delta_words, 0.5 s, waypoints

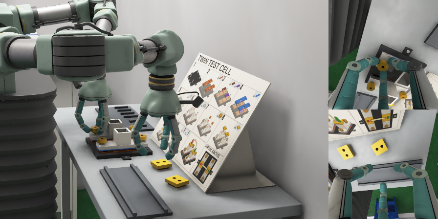R 5 435 1225, 0 100 1, -32 1 -95, 55, tips 0 -35 146, 31 17 147, -31 18 147. L -183 484 1526, 0 100 -1, 29 1 96, 26, tips 0 21 146, 18 -10 146, -19 -11 146. Base. Camera 535, 1 27 96, 100 -4 0

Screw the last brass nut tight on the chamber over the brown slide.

R right 0 open 1t500500500i500500500m500500500 L up 12 near 1 tipaway 1 open 5t500502500i502499500m498499500 B500500500
